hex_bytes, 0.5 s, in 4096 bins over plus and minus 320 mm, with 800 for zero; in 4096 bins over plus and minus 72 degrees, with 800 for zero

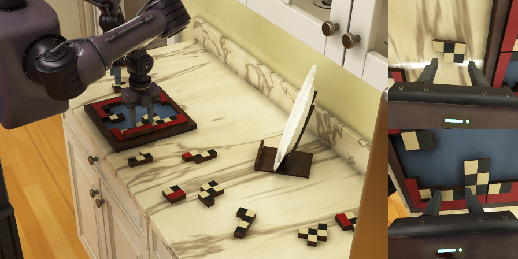R -160 1047 1617, 0 100 0, 88 0 47, 46. L -273 1041 1897, 0 100 0, 35 0 -94, 60. Base. Camera 1096, 0 55 83, 100 0 0

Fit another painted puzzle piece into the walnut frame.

7FF8008278017FE80FAC180080080080080080073F800800800
